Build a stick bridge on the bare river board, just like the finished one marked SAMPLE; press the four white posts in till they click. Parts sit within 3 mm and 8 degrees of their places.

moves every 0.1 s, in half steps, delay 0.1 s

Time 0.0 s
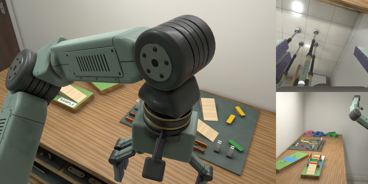C537 R512595309500600500596500473120e448575358

hold
B503502499
B509506497
B519512494
B529518491
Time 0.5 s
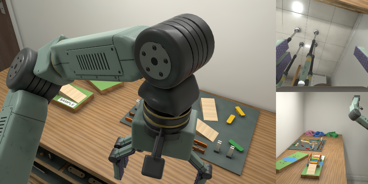C537 R511595311500600500596500472120e448575359

B539524489
B546528487
B552532485
B557535483
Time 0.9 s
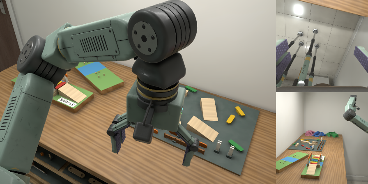C537 R509595326500600500595500469120e447575374

B559536482
B560536482
B559535482
B558535482
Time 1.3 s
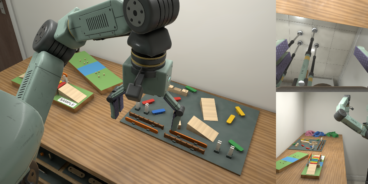C537 R507595349500600500593500464120e447575400

B554533484
B548529486
B542526487
B532520490
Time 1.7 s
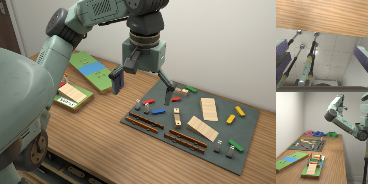C537 R506595370500600500592500460120e449575424

B523515493
B513508496
hold
hold
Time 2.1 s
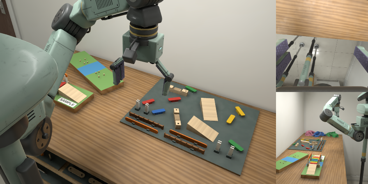C537 R505595378500600500591500458120e450575436

hold
hold
hold
hold
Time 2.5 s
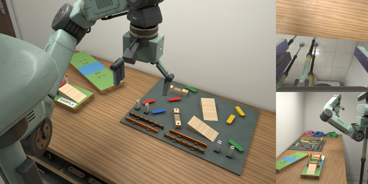C537 R506595378500600500591500458120e450575435

hold
R505506512500500500460
R512516526500498500460
R522528547500494500460
R531540566500488500460
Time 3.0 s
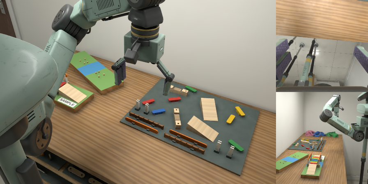C537 R507596380500600500591500459117e449576437

R537548582500478500460
R541552589500470500460
R538548583502464499460
R537546579502462499460
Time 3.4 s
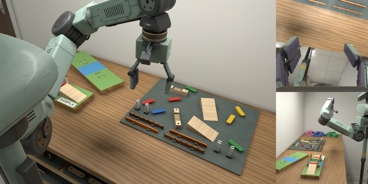C537 R514605395499600499596500471083e447584441

R537544576502460499462
R536544578502460499500
R536544578502460499500
R536544575502460499500
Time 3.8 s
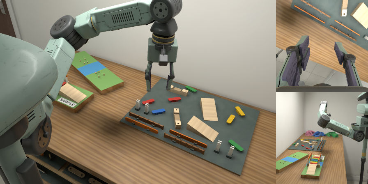C537 R521615411499600500600501499047e444588444

R536544575502460499500
R536544575502460499500
R535542573502462499500
R536544575502460499500
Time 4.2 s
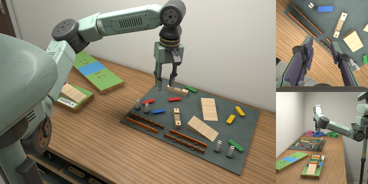C537 R529624427499600500596501526036e445591445

R537546576502460499500
R536544575502460499500
R536542575502460499500
R537542576502460499500
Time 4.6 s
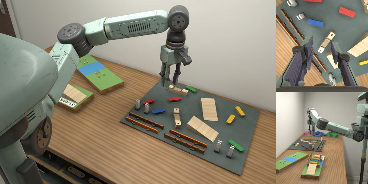C537 R536633442499600499585501552036e449595445

R539544575502460499500
R539546575502460499500
R537548576502462499500
R538554581502462499500
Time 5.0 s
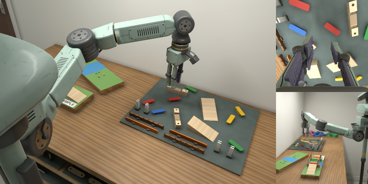C537 R543643458499600499568501574036e456599444

R539558578503468497500
R536560569503478497500
R527552556503486497500
R519542534
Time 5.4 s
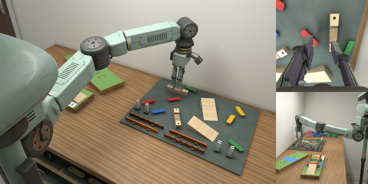C537 R550654473499600499550501587036e467605441

R510528518502498499500
R505518506
R504510502
hold
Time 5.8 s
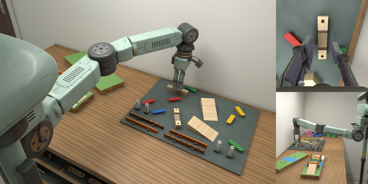C537 R553661478500600499547501588036e472609439

hold
R500498500
hold
hold
R500506500
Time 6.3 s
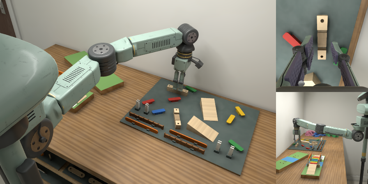C537 R553662478500600500547500588036e472609440

R502512499
R500524500
R500530500500502500489
R500528500
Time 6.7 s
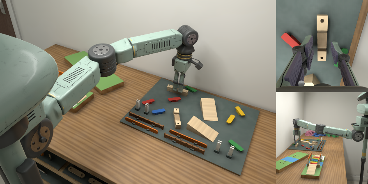C537 R553664478500600500547500588036e472611440

R500518500
R500508500
hold
hold
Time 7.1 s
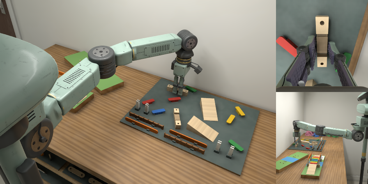C537 R553668478500600500548500588025e471613440

R500500500500500500475
hold
hold
hold
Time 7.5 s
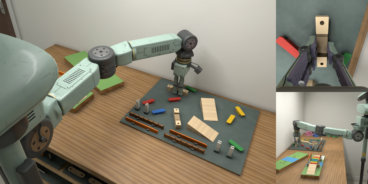C537 R553668478500600500548500588020e471613440

hold
hold
hold
hold
R500486500
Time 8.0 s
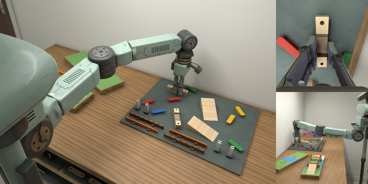C537 R553668478500600500548500588019e471613440

R497472503
R484460506500498500500
R465462512500494500500
R438466520500488500500
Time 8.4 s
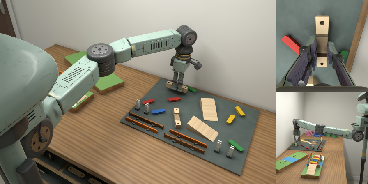C537 R551662479500600500547500588019e471610440

R417472527500480500500
R404478533500472500500
R401486533498466501500
R401490533498462501500
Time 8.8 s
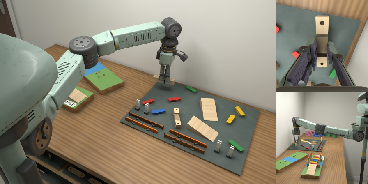C537 R534657485500600501533499594019e455606446

R401492533498460501500
R401492533498460501500
R401492533498460501500
R403492532500460500500
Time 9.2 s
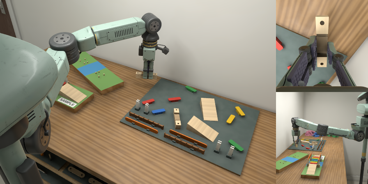C537 R514655492500600500505500600019e437605450

R404492530500460500500
R403494532500460500500
R404494533497462500500
R404492533498462501500
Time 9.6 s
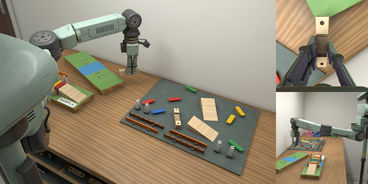C537 R494654498500600501477500597019e420603449

R401492533498460501500
R401494533500460500500
R400498534500462500500
R403504532500470500500
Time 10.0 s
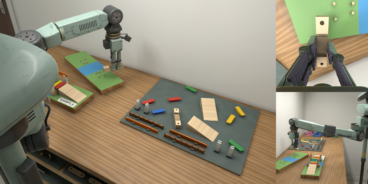C537 R474653505501600500451500587019e407602447

R407510531501476502500
R426518525501486502500
R452522515498494501500
R475522508498498501500
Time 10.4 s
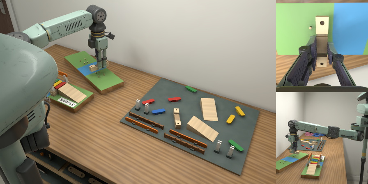C537 R457655511500600500439500579019e397603444

R490516504
hold
R500504500
hold
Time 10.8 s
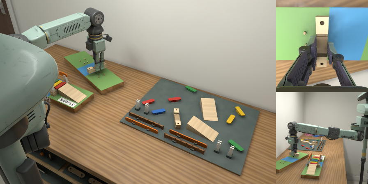C537 R455658511500600500438500579019e396605444

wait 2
R501500502
R501504502
R501514502
R500522500
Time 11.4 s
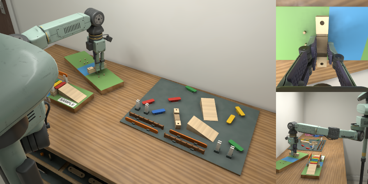C537 R455658512500600500438500579019e396605444

R498522501
R498516501
R498508501
hold
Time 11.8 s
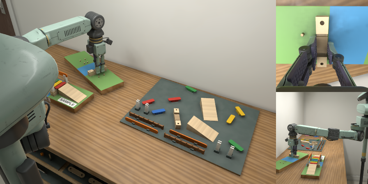C537 R455662512500600499438500579019e395607444

hold
R498502501500500500515
R498502501500500500513
hold
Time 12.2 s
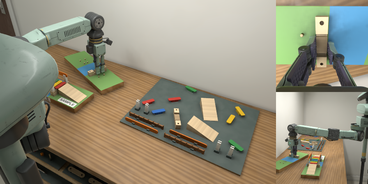C537 R455663512500600500438500579024e395607444

hold
hold
hold
R500492500
R500478500
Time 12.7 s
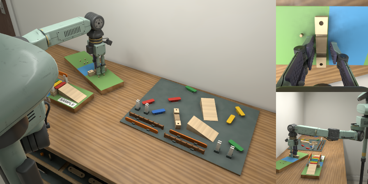C537 R455663512500600500438500579033e395607444

R502462499
R505452496
R517454486500498500503
R533462471
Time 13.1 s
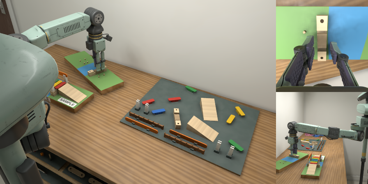C537 R455656512500600500438500579033e396604444

R554476453500494500500
R574486436500486500500e514492504
R586494425500480500500
R589500422500476500500
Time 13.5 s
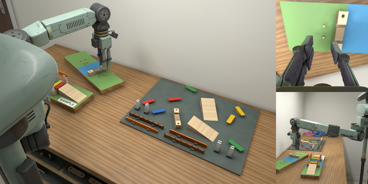C537 R465650503500600500434500575036e398600444

R587502424500472500500
R590504421497470500500
R587504424497470500500
R589506422499472498500
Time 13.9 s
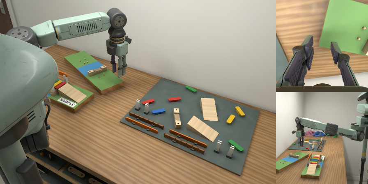C537 R484651486500600500421499561036e404598445

R590506421500472500500
R590506421500470500500
R589504422499470498500
R589504422499470498500
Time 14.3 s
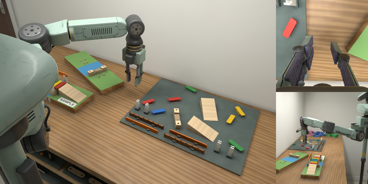C537 R502652471499600500410499544036e415595447

R589504422499470498500
R590506421500470500500
R587506424500472500500
R589506422502472499500
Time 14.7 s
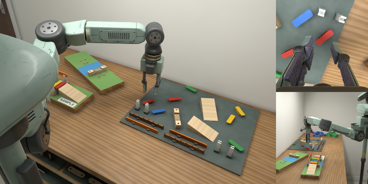C537 R520653455499600500403499524036e430593447

R584512426500476497500
R579518429499482498500e579510490
R566524442499490498500e569516491
R548528458500494500500e552516492
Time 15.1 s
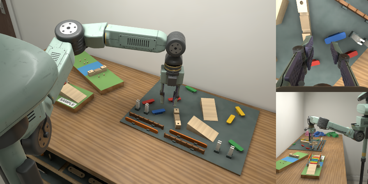C537 R537655439500600500400500507036e447592445

R529526475
R514520488
R505514496
R500508500
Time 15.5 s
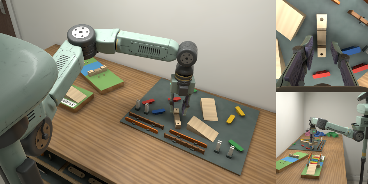C537 R545660433499600500400499504036e455595443

hold
hold
R500506500
R500512500
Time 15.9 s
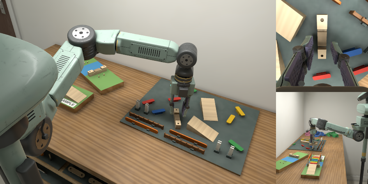C537 R545661433500600500400500504036e455595443

R499524498
R500532500500500500489
R500528500
R500518500
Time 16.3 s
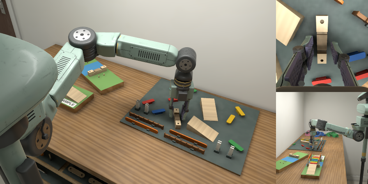C537 R545666433499600500400499504034e456597444

R500508500
hold
hold
R500500500502500499475
hold
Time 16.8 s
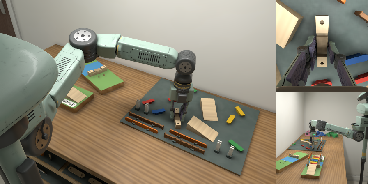C537 R545668433499600500400499504024e456598444

hold
hold
hold
hold
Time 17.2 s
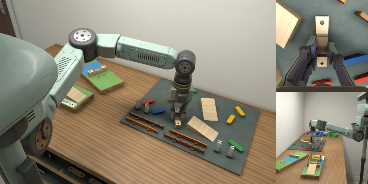C537 R545668433500600501400500504020e456598444

hold
hold
R500486500
R498472501
